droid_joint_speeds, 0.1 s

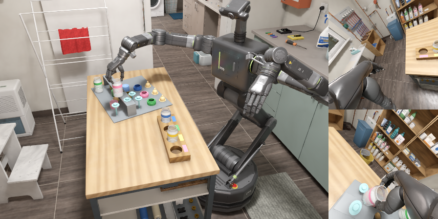R joints 101 49 -88 76 -109 69 -143, 632 -341 219, 0 -1 -100, 99 -14 0, 40, tips 15 17 124, 24 72 125, 7 72 125, -10 41 57, -22 41 52. L joints 96 88 -53 125 85 -99 47, 350 397 317, 0 0 -100, -97 -25 0, 96, tips 15 12 123, 21 -106 124, 4 -106 125, -13 -107 122, -28 -104 102. Torso joints 275. Base. Camera 1201 979 950, -47 -69 -55, -82 57 -2

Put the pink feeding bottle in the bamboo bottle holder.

[0.02, -0.36, 0.04, 0.27, -0.06, 0.11, 0.24, 0.74, 0.000, 0.000, 0.000, 0.000, 0.000, 0.000, 0.000, 0.000, 0.000, 0.000, 0.000, 0.000, 0.000, 0.000, 0.000, 0.00, 0.00, 0.00, 0.00, 0.00, 0.00, 0.00, 0.00, 0.000, 0.000, 0.000, 0.000, 0.000, 0.000, 0.000, 0.000, 0.000, 0.000, 0.000, 0.000, 0.000, 0.000, 0.000, 0.000, 0.000, 0.000, 0.00]
